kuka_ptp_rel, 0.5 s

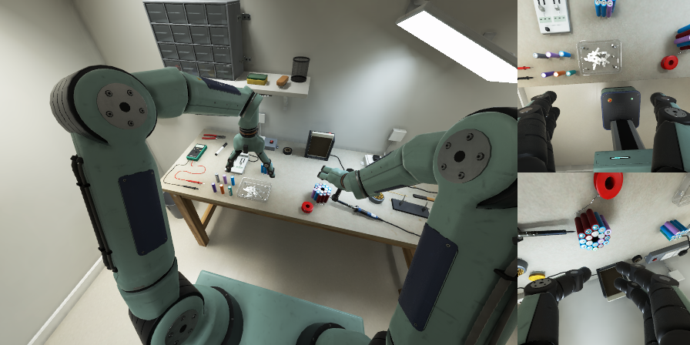R joints -44 32 -45 126 -19 -17 -38, 659 -159 179, 70 13 -70, 16 93 33, 40, tips 0 -33 177, 15 30 178, -15 29 178. L joints -20 22 -8 100 -40 75 90, 550 185 255, 0 0 -100, 0 -100 0, 152, tips 0 92 177, 15 -91 178, -15 -91 178. Torso joints 541. Camera 48 20 779, 68 17 -72, 25 -97 0

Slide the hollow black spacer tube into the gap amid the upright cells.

R: PTP_REL {A1 -3.01, A2 -2.43, A3 -2.38, A4 1.96, A5 0.29, A6 1.13, A7 -1.33}
R: GRIP(40.2)
L: PTP_REL {A1 -0.01, A2 -0.05, A3 0.00, A4 0.06, A5 0.00, A6 -0.03, A7 0.03}
